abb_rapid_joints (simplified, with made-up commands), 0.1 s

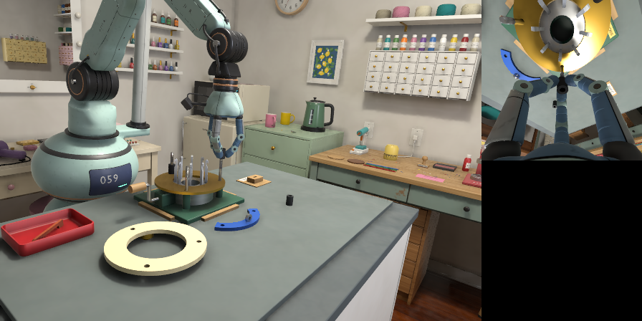R joints -6 25 98 -1 51 -103, 500 57 144, 0 0 -100, -34 94 0, 13, tips 0 -14 146, 13 7 147, -13 7 147. Torso joints 310. Base. Camera 1036 -553 334, -59 76 -25, 78 63 7
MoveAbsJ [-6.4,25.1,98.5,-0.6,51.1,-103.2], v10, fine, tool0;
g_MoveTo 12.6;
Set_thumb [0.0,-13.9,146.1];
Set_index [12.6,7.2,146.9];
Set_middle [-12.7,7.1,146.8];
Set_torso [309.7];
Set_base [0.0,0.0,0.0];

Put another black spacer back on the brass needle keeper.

MoveAbsJ [-6.4,25.5,98.8,-0.6,50.3,-103.2], v40, fine, tool0;
g_MoveTo 0.0;
Set_thumb [0.0,-9.2,143.9];
Set_index [4.7,3.6,143.2];
Set_middle [-4.5,3.3,143.0];
Set_base [-0.1,0.0,0.0];
